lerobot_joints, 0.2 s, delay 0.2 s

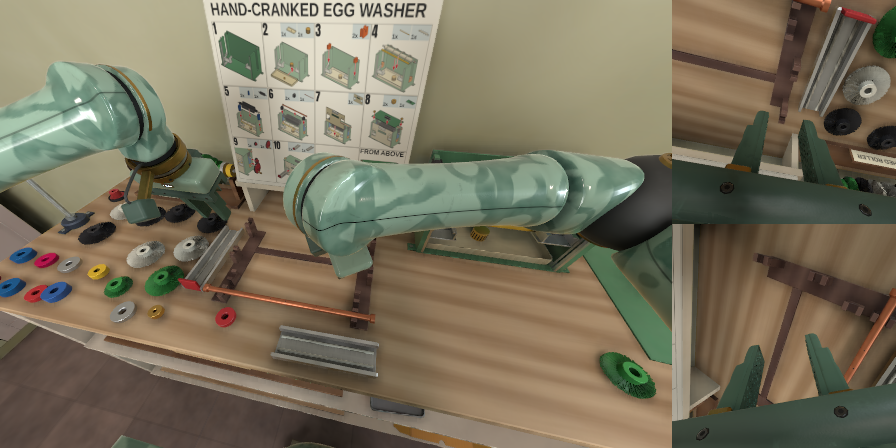R joints 107 5 -86 114 108 -122 29, 449 53 146, 48 5 -87, -75 -49 -44, 42. L joints 99 69 -68 128 125 -118 97, 466 301 172, 28 0 -96, -1 100 0, 31. Torso joints 219. Base. Head 11 45. Camera 200 16 454, 69 13 -71, 19 -98 0
{"right_j1.pos": 106.7, "right_j2.pos": 4.6, "right_j3.pos": -86.3, "right_j4.pos": 113.9, "right_j5.pos": 108.3, "right_j6.pos": -122.4, "right_j7.pos": 29.0, "right_grip.pos": 38, "left_j1.pos": 98.8, "left_j2.pos": 69.2, "left_j3.pos": -68.4, "left_j4.pos": 127.5, "left_j5.pos": 125.1, "left_j6.pos": -118.2, "left_j7.pos": 96.9, "left_grip.pos": 28, "t1.pos": 218.7, "forward.pos": 0.0, "left.pos": 0.0, "turn_left.pos": 0.0, "pan.pos": 10.9, "tilt.pos": 44.9}

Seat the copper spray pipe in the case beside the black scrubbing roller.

{"right_j1.pos": 109.2, "right_j2.pos": -10.9, "right_j3.pos": -95.4, "right_j4.pos": 110.8, "right_j5.pos": 106.2, "right_j6.pos": -120.7, "right_j7.pos": 59.4, "right_grip.pos": 38, "left_j1.pos": 98.5, "left_j2.pos": 69.3, "left_j3.pos": -68.3, "left_j4.pos": 127.6, "left_j5.pos": 124.8, "left_j6.pos": -117.9, "left_j7.pos": 96.7, "left_grip.pos": 28, "t1.pos": 219.8, "forward.pos": -0.1, "left.pos": 0.0, "turn_left.pos": 0.0, "pan.pos": 10.9, "tilt.pos": 45.0}
